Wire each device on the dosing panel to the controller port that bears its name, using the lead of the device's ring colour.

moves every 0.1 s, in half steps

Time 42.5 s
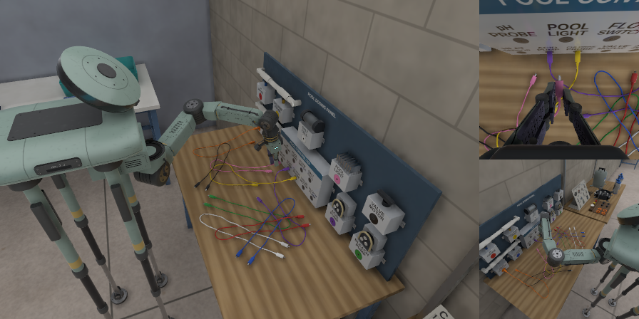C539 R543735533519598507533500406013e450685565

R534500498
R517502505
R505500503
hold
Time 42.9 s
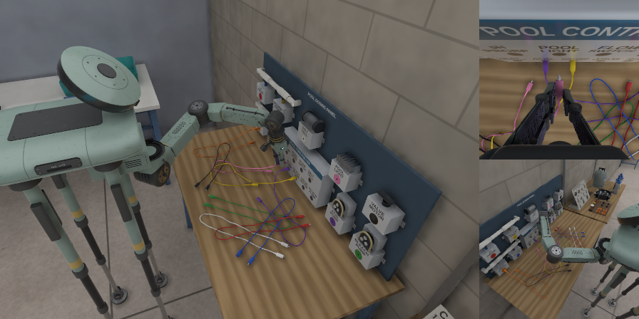C539 R548735533519598507534500406013e453685564

hold
R519500508
R537500514
R538502513
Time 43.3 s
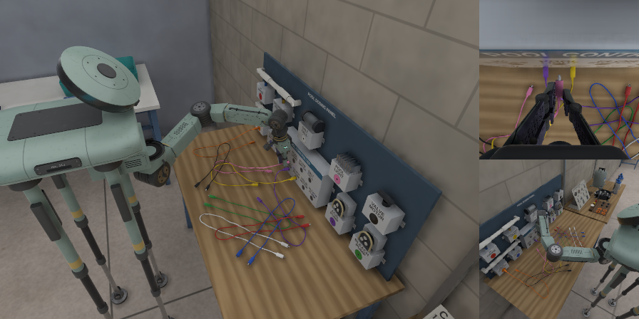C539 R553735535519598507534500406013e456686562

R527500511
R519498508
R516500507
R517502505
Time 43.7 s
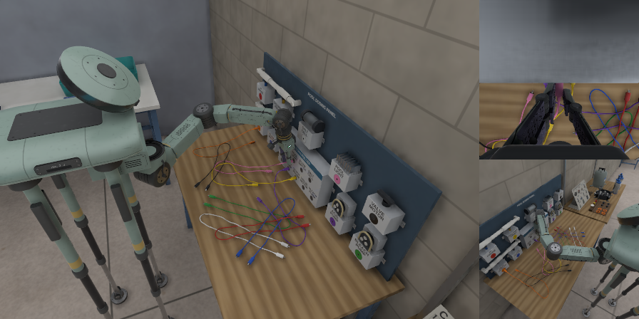C539 R557734536519598507534500406013e460687560

R518502506
R521502506e512494490
R522502508
R518502506
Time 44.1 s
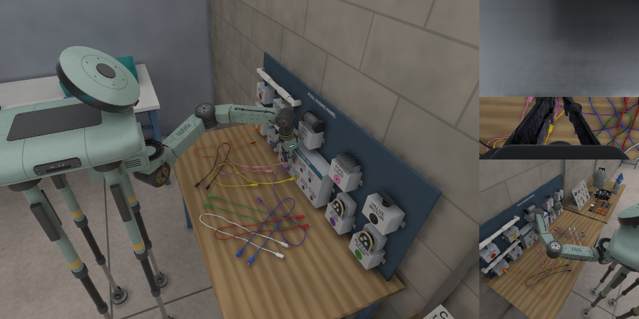C539 R558734537517598507535500406013e462686558

R516502507502500496500
hold
hold
R507502502
R500502500
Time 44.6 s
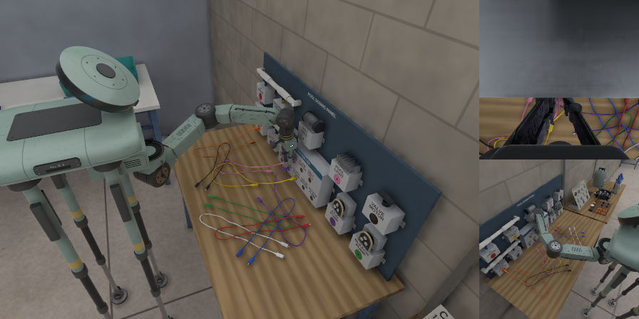C539 R558734537518598507535501406013e462686558

R497502500
hold
hold
hold
hold
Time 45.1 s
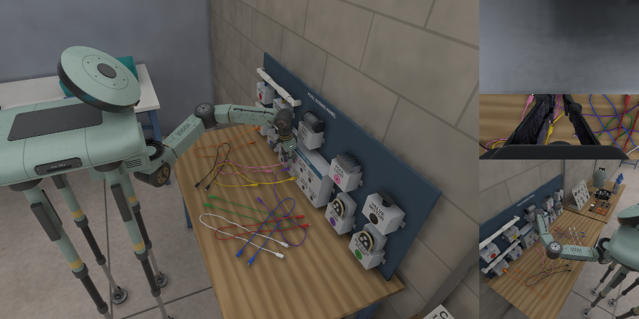C539 R558735537520598507535500406013e461686559

R497500500500500500517
hold
hold
hold
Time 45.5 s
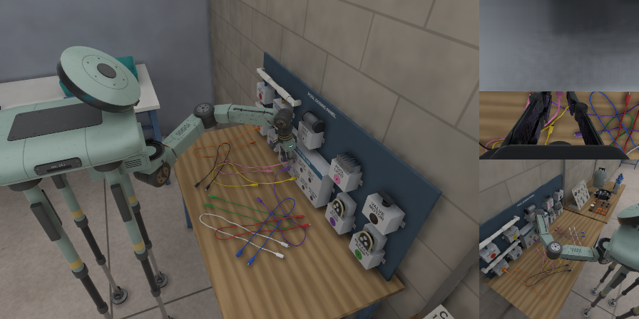C539 R558735537520598507535500406030e460686559

hold
hold
R493492498
R481478495
R454466504
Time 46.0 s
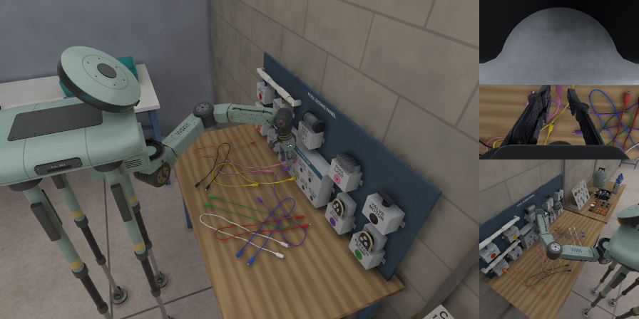C539 R556733536520598508535500406030e459685560

R419464521e431480535
R404476547498498501500e407484544
R408492574e406496542
R422508594498498504500e412512537
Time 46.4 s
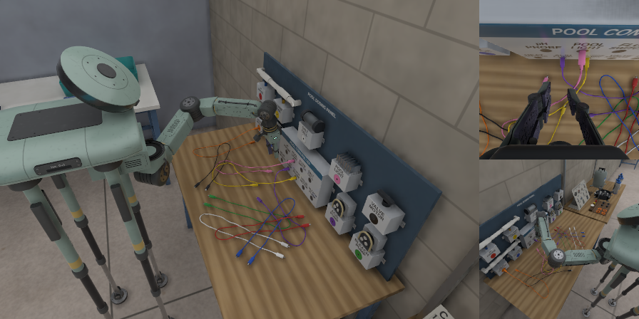C539 R541728543520598508535500406030e442682568

R433518602500498503500e421518530
R443522610500496503500e432520524
R451524614e441522519
R459528612500498503500e453524515
